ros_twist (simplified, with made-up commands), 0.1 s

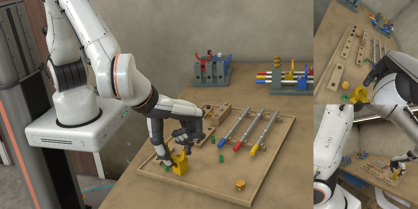R 515 -237 63, 8 -4 -100, 46 89 0, 25, tips 21 34 177, 22 99 178, 9 62 105, -14 57 94, -30 55 85. Base. Camera 766 -903 541, -36 83 -42, 93 34 -13

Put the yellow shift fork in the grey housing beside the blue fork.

twist: {linear: {x: 0.000, y: -0.004, z: -0.010}, angular: {x: 0.00, y: 0.00, z: 0.00}}
gripper: {position: 0.025}
thumb: {thumb_x: 0.000, thumb_y: 0.000, thumb_z: 0.000}
index: {index_x: 0.000, index_y: 0.000, index_z: 0.000}
middle: {middle_x: 0.000, middle_y: 0.000, middle_z: 0.000}
ring: {ring_x: 0.000, ring_y: 0.000, ring_z: 0.000}
little: {little_x: 0.000, little_y: 0.000, little_z: 0.000}
cmd_vel: {linear: {x: 0.000, y: 0.000}, angular: {z: 0.00}}
